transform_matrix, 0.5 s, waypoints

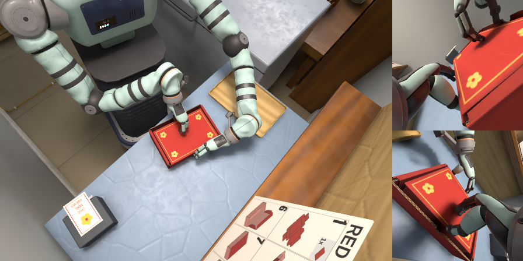R 432 42 81, -2 -14 -99, 100 0 -2, 34, tips 13 18 104, 17 65 105, 3 65 105. L 570 79 44, 0 -34 -94, 1 94 -34, 68, tips 13 1 104, 19 -81 106, 3 -80 105. Base. Camera 722 -143 903, -26 26 -93, 52 85 9
right matrix: -0.004 1.000 -0.025 0.432 0.990 0.000 -0.138 0.042 -0.138 -0.025 -0.990 0.081; gripper: 0.034; thumb: 0.013 0.018 0.104; index: 0.017 0.065 0.105; middle: 0.003 0.065 0.105
left matrix: -1.000 0.012 -0.003 0.570 0.013 0.939 -0.344 0.079 -0.001 -0.344 -0.939 0.044; gripper: 0.068; thumb: 0.013 0.001 0.104; index: 0.019 -0.081 0.106; middle: 0.003 -0.080 0.105
base: 0.000 0.000 0.000

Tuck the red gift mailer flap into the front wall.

right matrix: -0.005 0.999 -0.032 0.431 0.991 0.000 -0.137 0.042 -0.137 -0.033 -0.990 0.075; gripper: 0.048; thumb: 0.013 0.010 0.104; index: 0.019 0.073 0.105; middle: 0.003 0.069 0.105
left matrix: -1.000 0.015 -0.003 0.569 0.016 0.939 -0.343 0.079 -0.002 -0.343 -0.939 0.044; thumb: 0.013 0.001 0.105; index: 0.019 -0.080 0.106
